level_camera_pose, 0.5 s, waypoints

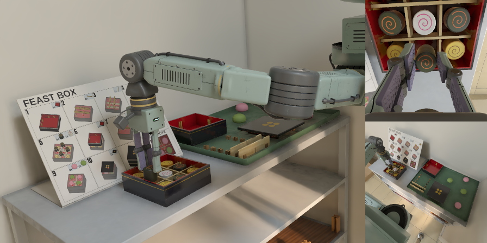R -116 373 952, 0 100 0, 68 0 -74, 32. Base. Camera 458, -3 28 96, 100 10 0
R471593488500600500568500426032 B500500500

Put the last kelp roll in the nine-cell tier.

R471600488500600500568500427036 B499500500
